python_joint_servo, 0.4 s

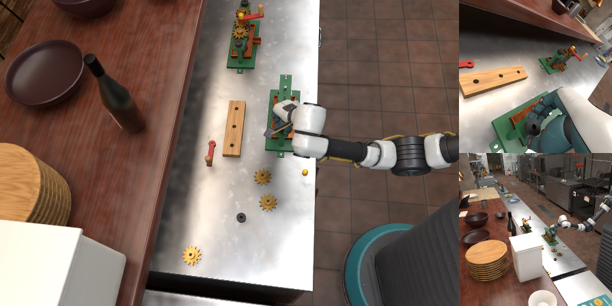R joints 37 11 78 -24 -97 57, 553 -408 129, 1 0 -100, 35 -94 0, 21, tips 12 27 124, 23 64 126, 5 63 125, -10 43 56, -22 42 51. Torso joints 410. Base. Camera 641 140 1078, 8 -45 -89, -99 4 -11
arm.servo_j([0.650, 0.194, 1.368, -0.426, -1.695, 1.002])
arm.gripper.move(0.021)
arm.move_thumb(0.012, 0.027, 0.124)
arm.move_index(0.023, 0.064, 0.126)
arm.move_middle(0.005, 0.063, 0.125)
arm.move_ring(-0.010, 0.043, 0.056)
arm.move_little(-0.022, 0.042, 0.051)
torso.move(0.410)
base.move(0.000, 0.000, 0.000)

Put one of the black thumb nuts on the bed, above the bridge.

arm.servo_j([0.660, 0.190, 1.354, -0.431, -1.702, 1.002])
arm.gripper.move(0.056)
arm.move_thumb(0.015, 0.006, 0.124)
arm.move_index(0.023, 0.084, 0.125)
arm.move_middle(0.005, 0.084, 0.125)
arm.move_ring(-0.010, 0.042, 0.059)
arm.move_little(-0.021, 0.040, 0.054)
